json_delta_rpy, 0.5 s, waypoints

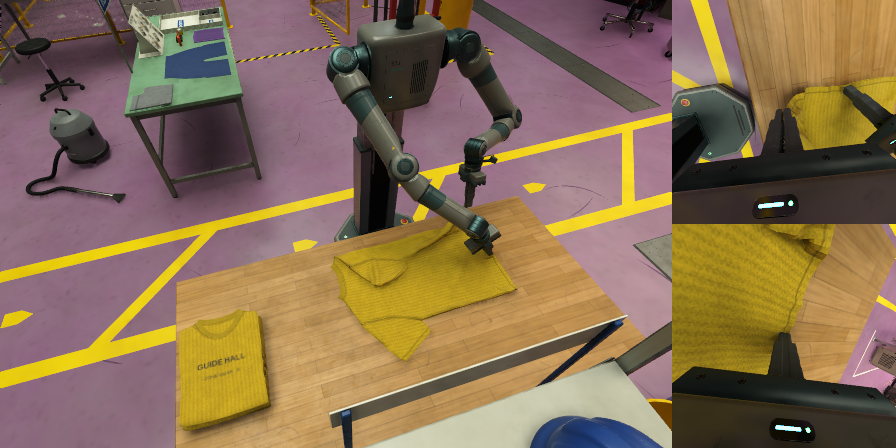R 615 214 18, -5 51 -86, -7 86 51, 0. L 404 220 100, 25 0 -97, 97 -1 25, 3. Base. Camera 1304 -606 1248, -64 16 -75, 29 96 -4

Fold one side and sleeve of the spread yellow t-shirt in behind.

{"right": {"position": {"x": -0.4, "y": -1.5, "z": -6.4}, "rotation": {"roll": -0.4, "pitch": -0.1, "yaw": 0.0}, "grip": 0.01}, "left": {"position": {"x": 2.5, "y": 0.8, "z": -2.9}, "rotation": {"roll": 0.0, "pitch": -0.3, "yaw": 0.0}, "grip": 0.03}, "base": {"forward": -0.2, "left": 0.1, "turn_left": 0.0}}
